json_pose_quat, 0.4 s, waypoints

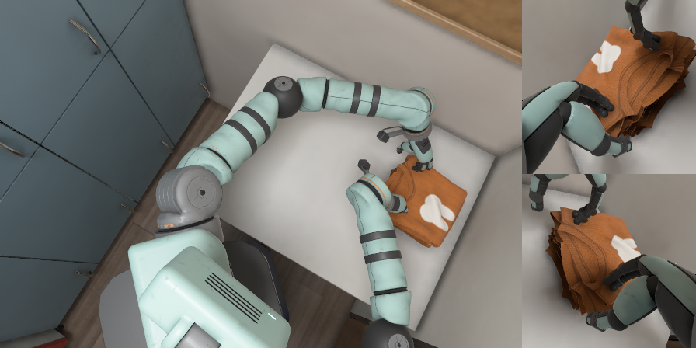R 504 137 95, -7 8 -99, 91 -39 -9, 44, tips 13 11 104, 18 67 106, 3 68 105. L 608 232 96, -6 8 -99, -49 87 10, 45, tips 13 -10 105, 18 -68 105, 3 -68 105. Base. Camera 163 56 1146, 6 22 -97, 96 -28 0
{"right": {"position": [0.504, 0.137, 0.095], "rotation": [0.051, -0.835, -0.548, 0.007], "gripper": 0.044, "thumb": [0.013, 0.011, 0.104], "index": [0.018, 0.067, 0.106], "middle": [0.003, 0.068, 0.105]}, "left": {"position": [0.608, 0.232, 0.096], "rotation": [0.020, 0.254, -0.966, -0.047], "gripper": 0.045, "thumb": [0.013, -0.010, 0.105], "index": [0.018, -0.068, 0.105], "middle": [0.003, -0.068, 0.105]}, "base": [0.000, 0.000, 0.000]}

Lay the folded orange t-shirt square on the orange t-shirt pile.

{"right": {"position": [0.489, 0.155, 0.095], "rotation": [0.077, -0.833, -0.547, 0.008], "gripper": 0.045, "middle": [0.004, 0.068, 0.105]}, "left": {"position": [0.591, 0.249, 0.095], "rotation": [0.032, 0.254, -0.964, -0.075], "thumb": [0.012, -0.010, 0.104], "middle": [0.004, -0.067, 0.105]}}
